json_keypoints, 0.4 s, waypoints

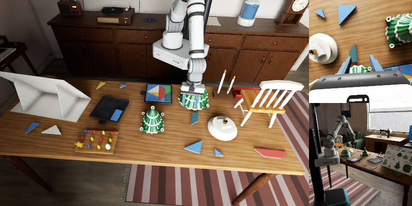R 473 397 122, 10 9 -99, 43 -90 -3, 55. Base. Camera 1103 633 774, -57 -42 -71, -61 79 2
{"arm": {"points": [460.7, 386.6, 241.1, 456.6, 430.6, 123.4, 489.3, 362.9, 121.0]}, "base": [0.0, 0.0, 0.000]}

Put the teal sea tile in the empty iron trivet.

{"arm": {"points": [442.3, 431.3, 162.7, 425.9, 465.3, 42.8, 459.1, 397.8, 42.7]}}
